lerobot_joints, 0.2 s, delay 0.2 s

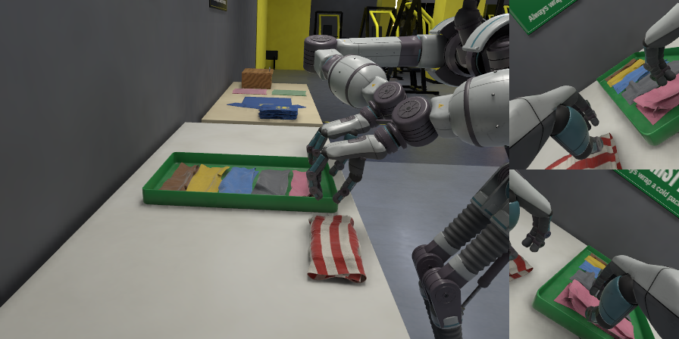R joints 115 0 -104 118 35 -102 116, 537 250 90, 25 2 -97, 97 5 26, 25, tips 21 35 153, 30 81 154, 6 81 155. L joints 94 102 -89 134 30 -35 65, 545 451 92, 26 -1 -96, -96 3 -26, 25, tips 22 -35 153, 30 -81 155, 6 -80 154. Torso joints 450. Base. Camera 652 1421 465, 7 -95 -32, -100 -8 2
{"right_j1.pos": 114.6, "right_j2.pos": -0.1, "right_j3.pos": -104.3, "right_j4.pos": 117.7, "right_j5.pos": 35.5, "right_j6.pos": -101.8, "right_j7.pos": 115.9, "right_grip.pos": 21, "right_thumb_x.pos": 21.4, "right_thumb_y.pos": 35.4, "right_thumb_z.pos": 153.2, "right_index_x.pos": 29.5, "right_index_y.pos": 80.6, "right_index_z.pos": 154.2, "right_middle_x.pos": 6.1, "right_middle_y.pos": 80.6, "right_middle_z.pos": 154.6, "left_j1.pos": 93.6, "left_j2.pos": 101.7, "left_j3.pos": -88.6, "left_j4.pos": 134.5, "left_j5.pos": 29.9, "left_j6.pos": -34.8, "left_j7.pos": 64.6, "left_grip.pos": 21, "left_thumb_x.pos": 21.7, "left_thumb_y.pos": -35.1, "left_thumb_z.pos": 153.4, "left_index_x.pos": 29.8, "left_index_y.pos": -80.5, "left_index_z.pos": 154.7, "left_middle_x.pos": 6.0, "left_middle_y.pos": -80.4, "left_middle_z.pos": 154.3, "t1.pos": 450.4, "forward.pos": 0.0, "left.pos": 0.0, "turn_left.pos": 0.0}

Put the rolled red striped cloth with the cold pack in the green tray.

{"right_j1.pos": 114.6, "right_j2.pos": 0.0, "right_j3.pos": -104.3, "right_j4.pos": 117.8, "right_j5.pos": 35.4, "right_j6.pos": -101.7, "right_j7.pos": 115.9, "right_grip.pos": 21, "right_thumb_x.pos": 21.3, "right_thumb_y.pos": 35.3, "right_thumb_z.pos": 153.4, "right_index_x.pos": 29.5, "right_index_y.pos": 80.6, "right_index_z.pos": 154.2, "right_middle_x.pos": 6.1, "right_middle_y.pos": 80.6, "right_middle_z.pos": 154.5, "left_j1.pos": 93.6, "left_j2.pos": 101.6, "left_j3.pos": -88.6, "left_j4.pos": 134.5, "left_j5.pos": 29.9, "left_j6.pos": -34.9, "left_j7.pos": 64.6, "left_grip.pos": 21, "left_thumb_x.pos": 21.7, "left_thumb_y.pos": -35.2, "left_thumb_z.pos": 153.4, "left_index_x.pos": 30.0, "left_index_y.pos": -81.0, "left_index_z.pos": 154.4, "left_middle_x.pos": 6.0, "left_middle_y.pos": -80.8, "left_middle_z.pos": 154.1, "t1.pos": 450.4, "forward.pos": -7.9, "left.pos": 69.1, "turn_left.pos": 0.0}
